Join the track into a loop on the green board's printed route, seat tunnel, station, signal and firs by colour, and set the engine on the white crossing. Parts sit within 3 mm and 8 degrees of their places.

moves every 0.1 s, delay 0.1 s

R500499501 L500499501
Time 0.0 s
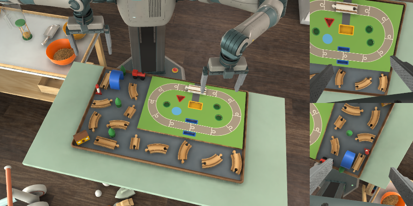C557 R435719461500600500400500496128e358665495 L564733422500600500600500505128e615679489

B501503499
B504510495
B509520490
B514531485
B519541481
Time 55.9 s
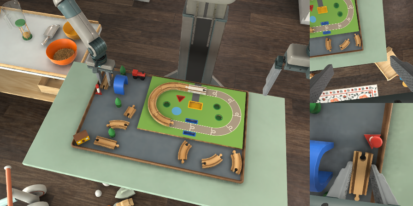C557 R434796480500600500403500526039e395668526 L595664367500600500598500478128e661610418

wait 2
R500496501
R500491501
R501477500
R501462500
R502448499
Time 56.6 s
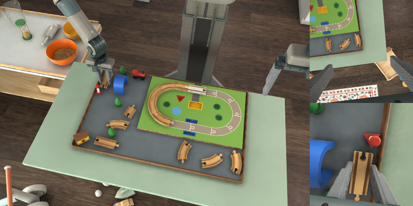C557 R434790479500600500403500526039e395665529 L594664367500600500598500478128e661610418

R504442498500502500500
R513448493500506500500
R524460485501511500500
R539476474501518500500e503508463
R551488463501524500500
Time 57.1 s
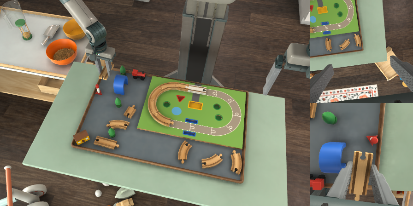C557 R440771475500600500407500537039e393660531 L595664367500600500598500478128e661610418

R561496456500529500500
R565499454500531500500
R567499454499532500500
R568499454499532499500
R568499454499532499500e537531428
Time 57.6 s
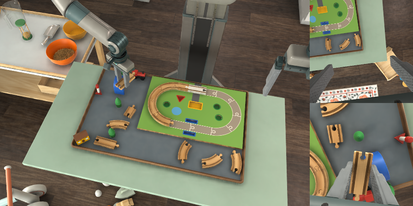C557 R466770457500600500431499572039e402672502 L595664366500600500598500478128e661610418

R568499453499532499500
R567499452499533500500
R567501453500533500500
R567506453500533500500
R567514453499532500500
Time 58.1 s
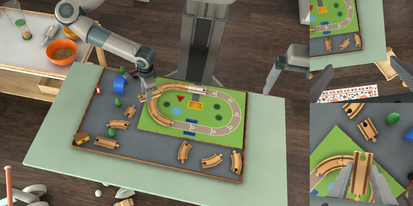C557 R495771437500600501472499596039e421685475 L595664366500600500598500478128e661610418

R566526453499532500500
R564536455499531500500
R557539460499528500500
R547537467498523500500
R532527478498516500500
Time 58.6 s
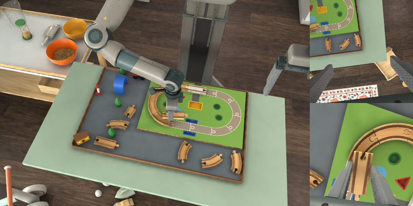C557 R521785419499600501514499599039e449700460 L595664366500600500598501478128e662610418

R518517487498510499500
R507508495
hold
hold
hold
